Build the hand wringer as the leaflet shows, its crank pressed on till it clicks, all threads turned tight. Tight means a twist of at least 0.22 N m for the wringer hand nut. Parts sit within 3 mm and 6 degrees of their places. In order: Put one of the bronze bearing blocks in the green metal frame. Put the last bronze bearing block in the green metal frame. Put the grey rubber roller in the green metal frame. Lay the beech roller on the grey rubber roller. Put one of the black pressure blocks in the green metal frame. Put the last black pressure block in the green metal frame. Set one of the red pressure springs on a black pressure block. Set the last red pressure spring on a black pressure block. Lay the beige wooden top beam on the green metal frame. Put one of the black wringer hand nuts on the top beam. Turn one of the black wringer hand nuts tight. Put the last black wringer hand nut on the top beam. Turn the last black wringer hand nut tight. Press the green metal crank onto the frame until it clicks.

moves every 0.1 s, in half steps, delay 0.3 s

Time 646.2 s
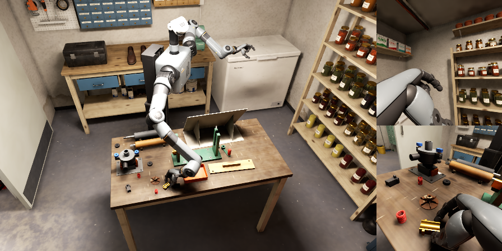C542 R471820471466590472448507585006t517533624i525567625m506544575r487541566e452729518 L629729729581557490452558434040t517492623i527415625m506456575r487460567e506687760

Rt506524490m500500497r500500497
Rm500500497
R500492500t508524490m500500497r500500497
R500478500
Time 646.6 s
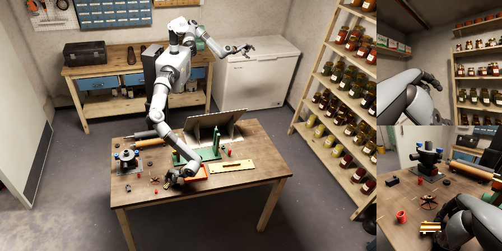C542 R470820471466590472448507585001t514536622i525563624m506544572r487541563e452729518 L629729729581557490452558434040t517492623i527415625m506456575r487460567e506687760

R500456500m500500497r500501497
R498436501
R501442502t509524490m500500497r500501498
R501470502
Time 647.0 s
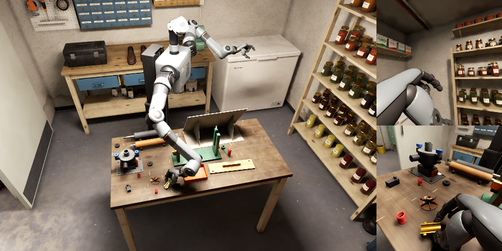C542 R471818472466590472448507585001t513536622i525563624m506544568r487541560e452727518 L629729729581557490452558434040t517492623i527415625m506456575r487460567e506687760

hold
hold
hold
hold
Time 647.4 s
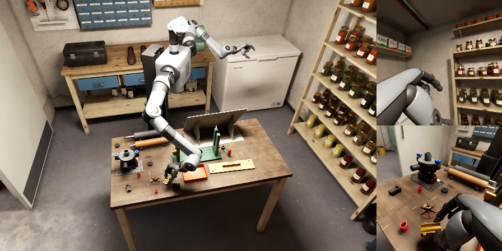C542 R471807472466590472448507585001t514536622i525563624m506544565r487542557e448720517 L629729729581557490452558434040t517492623i527415625m506456575r487460567e506687760

R533474529499510496500
R570450556498522494500
R586438565498526494500
R587440567500526494500e514476493
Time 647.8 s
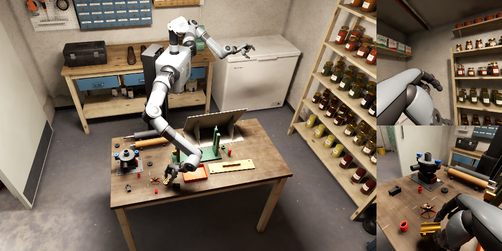C542 R471808471466590472448507585002t514536622i525563624m506544564r487542557e448720517 L629729729581557490452558434040t517492623i527415625m506456575r487460567e506687760

R586440565501526496500t509524490i498475489m500501499r500501499
R584442566501524497500
R585442568501522497500
R585442568502522499500e530498496
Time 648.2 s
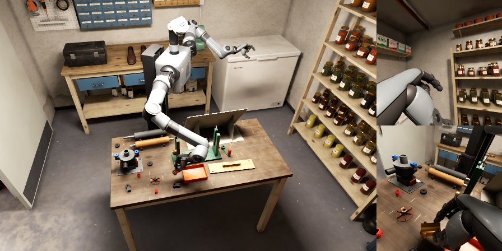C542 R487796484465591476463510592002t514536622i525563624m506544564r487542557e449715516 L629729729581557490452558434040t517492623i527415625m506456575r487460567e506687760

R587440567503522501500e539494495 Le502496499
R587442567503520501500e544490493
R585444568501518504500e551500495
R586440565502516506500e558496497
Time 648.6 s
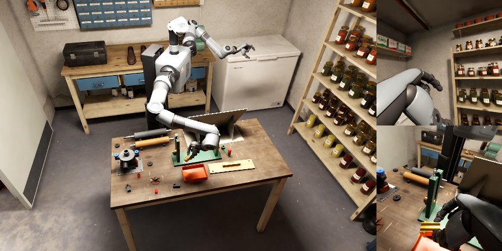C542 R505784499463591483479510597003t516535623i525563624m506545563r486543556e454713515 L629729729581557490452558434040t517492623i527415625m506456575r487460567e506687760

R584442566502516506500e565496498
R584442566500516506500e570490501
R585442568499514509500e576490505
R587444567500512511500e580488510
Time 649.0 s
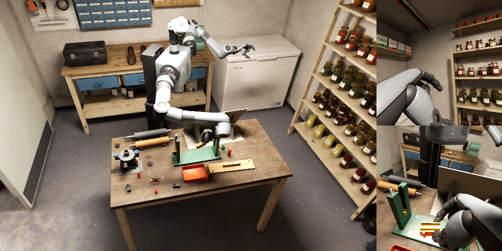C542 R523772514459590489492509599003t516535623i525563624m506545563r486543556e465712514 L629729729581557490452558434040t517492623i527415625m506456575r487460567e506687760

R584448566500512511500e579482515
R578456560499512509500e574484519
R552490539499508504500e552500516
R524524519e524508509
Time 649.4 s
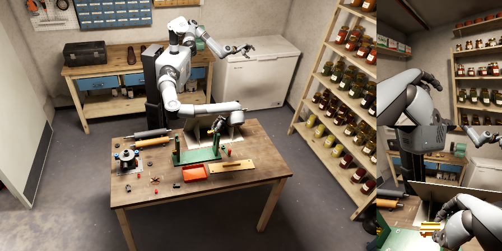C542 R542760528451587493501509600003t516535623i525563624m506545563r486543556e481710515 L629729729581557490452558434040t517492623i527415625m506456575r487460567e506687760

R506528504500502500500e508512504
R499510498e504502501
R497500499500500500500
hold
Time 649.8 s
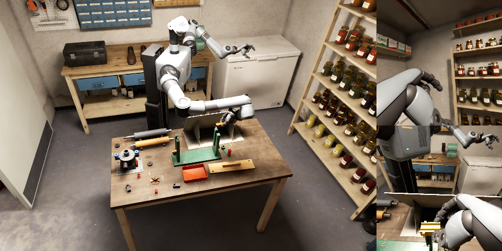C542 R553757538447585495507510599003t516535623i525563624m506545563r486543556e493709518 L629730729581557490452558434040t517492623i527415625m506456575r487460567e506687760

R500500500
R501512497499502498500
R501524496
R502528495497504499500
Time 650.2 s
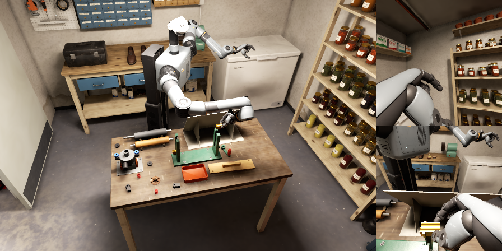C542 R553758538447585495507510599003t516535623i525563624m506545563r486543556e493710518 L629729729581557490452558434040t517492623i527415625m506456575r487460567e506687760

R502528495497504499500
R501516497
hold
Rt508525489
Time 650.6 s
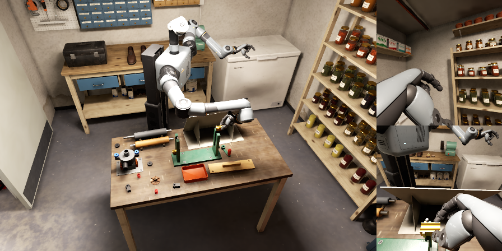C542 R553763537447585495509511599003t516535623i525563624m506545563r486543556e493711519 L629729729581557490452558434040t517492623i527415625m506456575r487460567e506687760

hold
R500500500
R501502502498502505500
R499504504496502508500
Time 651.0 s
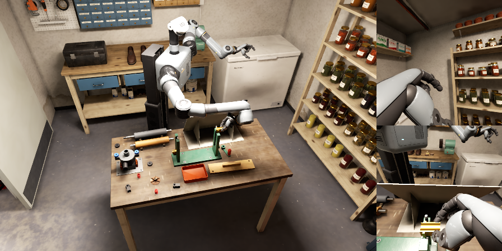C542 R554765536448585495510511599003t516535623i525563624m506545563r486543556e493712519 L629729729581557490452558434040t517492623i527415625m506456575r487460567e506687760

R499506504498500507500
R501510502
R500512500
R499512498
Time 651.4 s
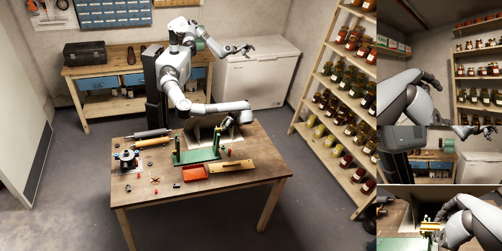C542 R554765537445584495510513599003t517535623i525563624m506545563r486543556e494712519 L629729729581557490452558434040t517492623i527415625m506456575r487460567e506687760

R500508500
hold
hold
hold
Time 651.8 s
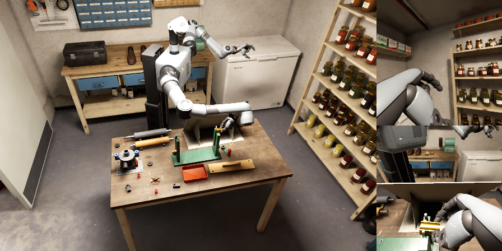C542 R554768537444583494510513599003t517535623i525563624m506545563r486543556e495714520 L629729729581557490452558434040t517492623i527415625m506456575r487460567e506687760

R498520501
R498544501
R500554500
R500552500
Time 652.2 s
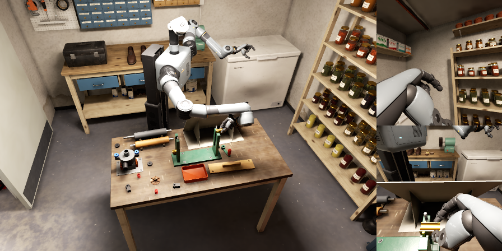C542 R554768537444583494510513599003t517535623i525563624m506545563r486543556e495714520 L629729729581557490452558434040t517492623i527415625m506456575r487460567e506687760

R501554502
R498554501
R500552500
R500552500
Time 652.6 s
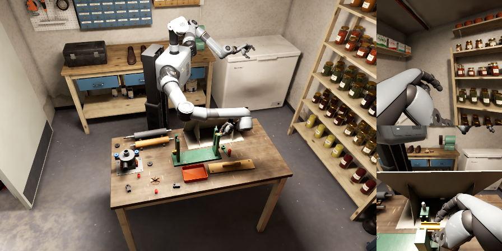C542 R554779537444583494510513599003t517535623i525563624m506545563r486543556e496718521 L629729729581557490452558434040t517492623i527415625m506456575r487460567e506687760

R501552502
R500550500e510518511
R500540500e510512509
R501528502e505506507
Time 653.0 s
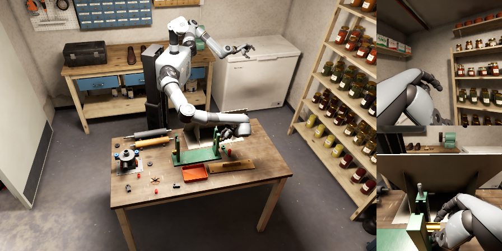C542 R554790537444583495510513599003t517535623i525563624m506545563r486543556e498724523 L629729729581557490452558434040t517492623i527415625m506456575r487460567e506687760

R500520500
R500516500
R500510500
hold
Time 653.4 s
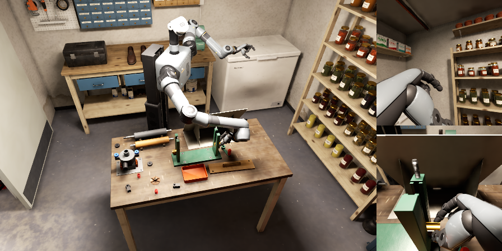C542 R554799537444583494510513599003t517535623i525563624m506545563r486543556e500727525 L629729729581557490452558434040t517492623i527415625m506456575r487460567e506687760

hold
hold
Rt505519493i498481493
R498504501t501507498i499493498
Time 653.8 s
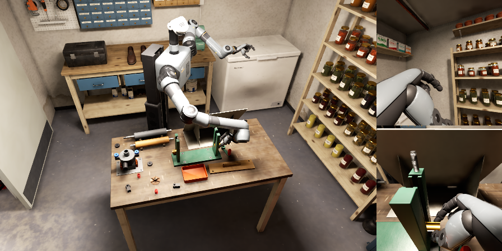C542 R554801537444583494510513599003t517535623i525563624m506545563r486543556e501728526 L629729729581557490452558434040t517492623i527415625m506456575r487460567e506687760

Rt500499500i500501500
Rt500499500
Rt500499500i500502500
Rt500499500i500502500
Rt501493500i501506500m500499502r500499502
Rt501488500i501508500m500499505r500499505
Rt500491500i500506500m500500506r500497506
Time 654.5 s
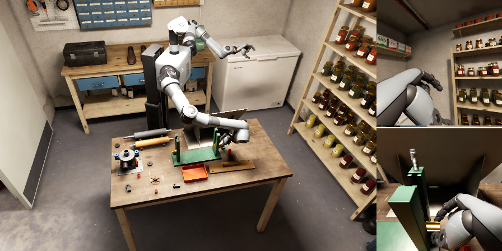C542 R554802537444583494510513599007t517532623i525566624m506545563r486543556e500728526 L629729729581557490452558434040t517492623i527415625m506456575r487460567e506687760

Ri500501500m500500506r500498507
R503496501m500500506r500499505
R513476502i500498501m500499505r500500504
R522454503
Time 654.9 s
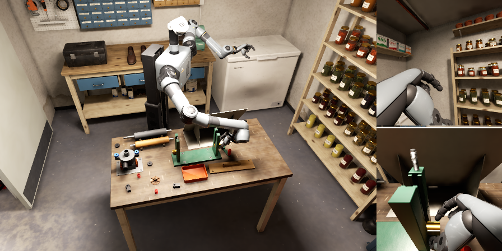C542 R553802537444583494510513599020t517522623i526573624m506544569r487540561e500728526 L629729729581557490452558434040t517492623i527415625m506456575r487460567e506687760

R527442503
R526446502m500500501
R517466500
hold
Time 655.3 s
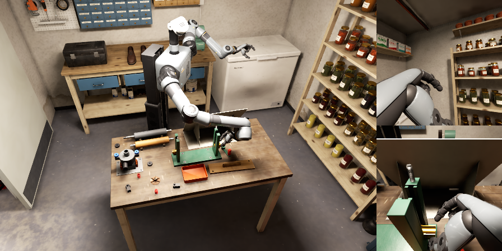C542 R557795537444583494510513599019t517522623i526571625m506544574r487540566e502726526 L629729729581557490452558434040t517492623i527415625m506456575r487460567e506687760

hold
hold
hold
R508454516
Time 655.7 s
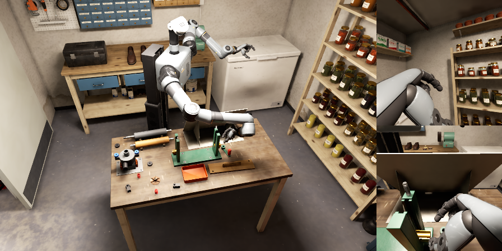C542 R560789537444583494510513599019t517522623i526571625m506544575r487540566e504724526 L629729729581557490452558434040t517492623i527415625m506456575r487460567e506687760

R518408534
R532392548e514454497
R539410552e527462510
R543444527
R537480489
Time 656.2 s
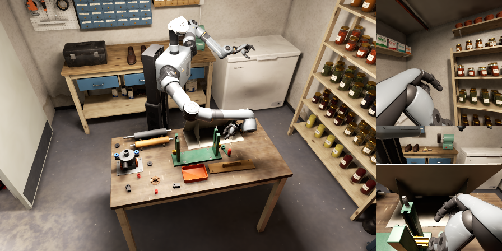C542 R562780541444583494510513599019t517522623i526571625m506544575r487540566e504721525 L629729729581557490452558434040t517492623i527415625m506456575r487460567e506687760

R509504440
R478520406
R460546404
R460566421
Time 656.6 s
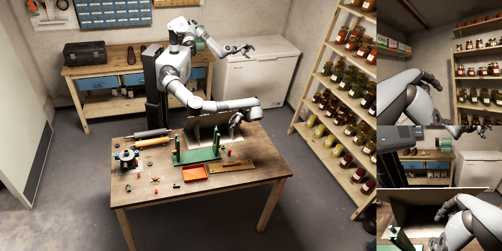C542 R570767546444583494510514599019t517522623i526571625m506544575r487540566e511715529 L629729730581557490452558434040t517492623i527415625m506456575r487460567e506687760

R476550455
hold
R503500501
hold
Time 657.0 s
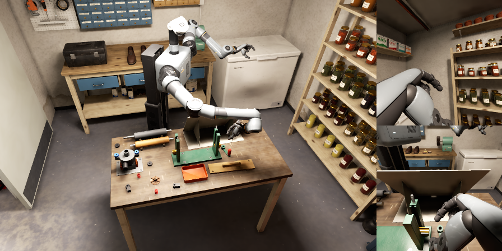C542 R564776527444583495510513599019t517522623i526571625m506544575r487540566e509718528 L629729729581557490452558434040t517492623i527415625m506456575r487460567e506687760

hold
R499490498e499486498 L499490498e500490500
R499476498e499472498 L499474498e500478500
R500460500e497460499 L500460500e498464501
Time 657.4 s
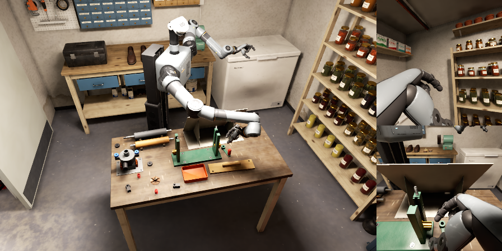C542 R563778526444583494510513599019t517522623i526571625m506544575r487540566e509719528 L629729729581557490452558434040t517492623i527415625m506456575r487460567e506687760

R499450503e497456499 L499448503e496458501
R498448501e497454499 L498450501e496456501
R500452500e499454498 L497452499e498456501
R500464500e500462500 L500462500e500460500
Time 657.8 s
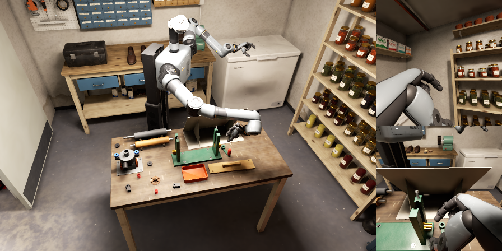C542 R563773525444583494510513599019t517522623i526571625m506544575r487540566e509714528 L629724729582557490452558434040t517492623i527415625m506456575r487460567e506683760

R500464500e500464500 L502464499e500464500
R500466500e500464500 L502464499e502464499
R500466500e500466500 L500466500e500466500
R500474500e501470502 L498476501e503468501
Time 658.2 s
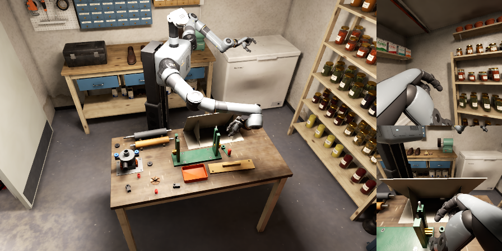C542 R563763526444583494510514599019t517522623i526571625m506544575r487540566e509704528 L629714729581557490452558434040t517492623i527415625m506456575r487460567e505674760

Re501480504 L498486501e506474500
hold
hold
hold
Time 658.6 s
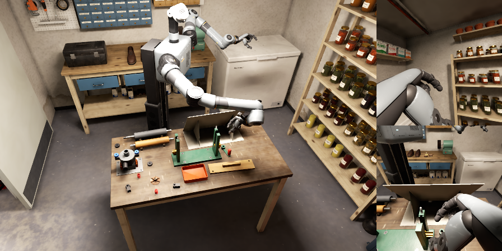C542 R563756526444583494510513599019t517522623i526571625m506544575r487540566e509697528 L629707729581557490452558434040t517492623i527415625m506456575r487460567e506667760

hold
hold
B495500498
L500500500 B486500494
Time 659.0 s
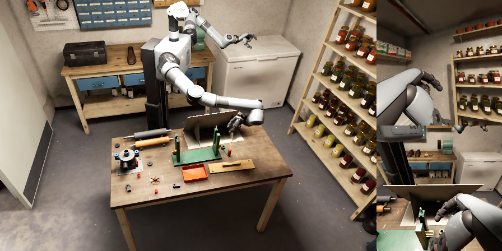C542 R563756526444583494510513599019t517522623i526571625m506544575r487540566e509696528 L629707729581557490452558434040t517492623i527415625m506456575r487460567e506665760

B475500489
B466501484
B457501480
R490496501499502498500 L490494501 B449501477
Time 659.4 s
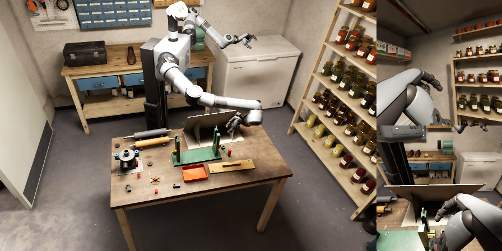C542 R560756526444582495511513599019t517522623i526571625m506544575r487540566e506696529 L628708728581558490451558435040t517492623i527415625m506456575r487460567e504665761

R494498500 B443501476
L498498501 B438502473
B434502471
B431502471
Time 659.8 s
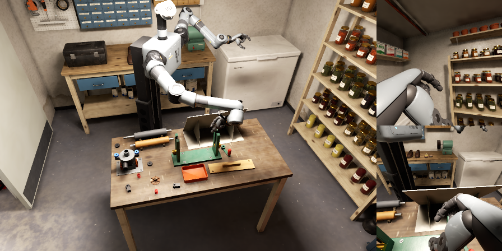C542 R533756527444583498517514598019t517522623i526571625m506544575r487540566e483696533 L613707725581557485447558438040t517492623i527415625m506456575r487460567e494665764

L496498501 B431502471
B432502471
B434502472
B438502474
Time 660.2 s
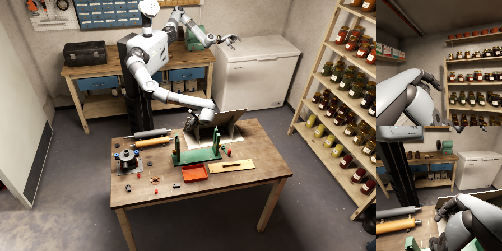C542 R495756532444583503526513596019t517522623i526571625m506544575r487540566e447696541 L593707722579557478442558443040t517492623i527415625m506456575r487460567e478665771

B443501476
B450501479
B458501483
R506500500 L504502501 B467501485
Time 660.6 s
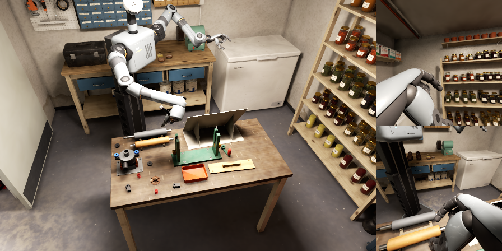C542 R459756540445583508534514593019t517522623i526571625m506544575r487540566e411696553 L572707721577557471437558448040t517492623i527415625m506456575r487460567e463665780

B476500490
B486500495
B496500497
B500500492
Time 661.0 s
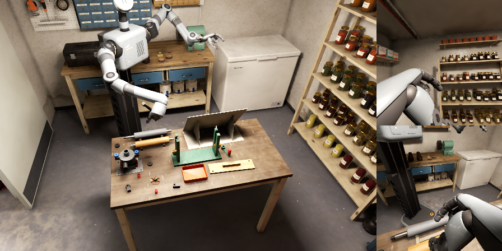C542 R438755546445583511539514591019t517522623i526571625m506544575r487540566e388696563 L560706722575557467435558451040t517492623i527415625m506456575r487460567e453665786

B501500483
B500500472
R493500498 L495496498 B500500463
R491500499 B500500455
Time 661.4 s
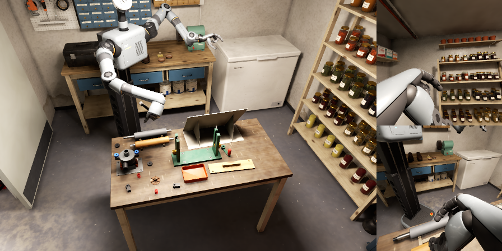C542 R435756547445583512540514591019t517522623i526571625m506544575r487540566e384696565 L559707720575557466434558452040t517492623i527415625m506456575r487460567e451665788

L497498497 B500500448
R499500498 B500500442
B500500436
B500500430
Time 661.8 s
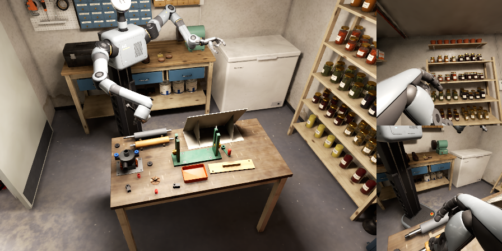C542 R417756541447583518550514585019t517522623i526571625m506544575r487540566e371696565 L561707699570557458429558460040t517492623i527415625m506456575r487460567e461665779

L497498499 B500500425
B500500421
R496500501 B500500418
R498500501 B500500416
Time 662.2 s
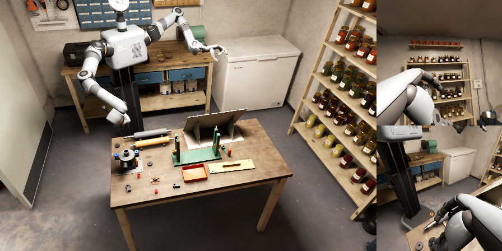C542 R388756535451583528566514574019t517522623i526571625m506544575r487540566e348696568 L560707662561557445422558475040t517492623i527415625m506456575r487460567e476665762

L500500500 B500500416
B500500417
B500500419
B500500422
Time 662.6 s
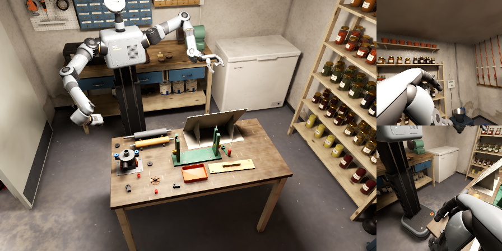C542 R349756537460583539582514556019t517522623i526571625m506544575r487540566e319696579 L547707619546557432419558494040t517492623i527415625m506456575r487460567e490665736

B500500427
B500500432
B500500438
B500500444
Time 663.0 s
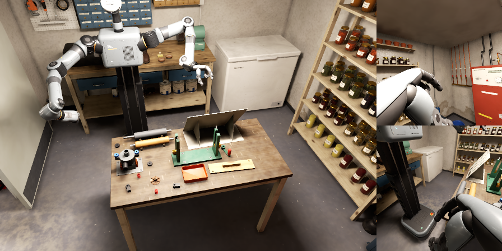C542 R314756548470583547593513535019t517522623i526571625m506544575r487540566e294696596 L525707580528557423420558514040t517492623i527415625m506456575r487460567e498665707

R502500499 L503500503 B500500452
B500500461
B500500470
R504498501 L503500501 B500500479
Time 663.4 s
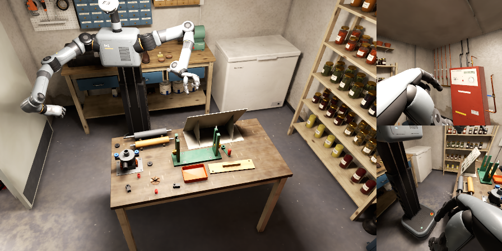C542 R289756562479583552597513518019t517522623i526571625m506544575r487540566e278696613 L503707555514557419423558528040t517492623i527415625m506456575r487460567e499665684

B500500487
R504498499 L503500503
hold
hold
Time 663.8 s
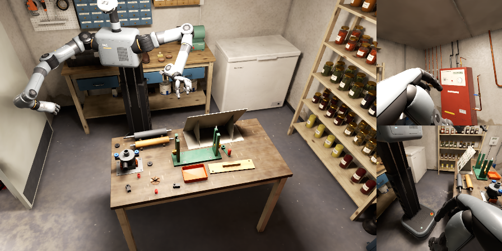C542 R279756569483583553599513510019t517522623i526571625m506544575r487540566e271696623 L492707546507557418426558534040t517492623i527415625m506456575r487460567e498665673

hold
hold
hold
hold
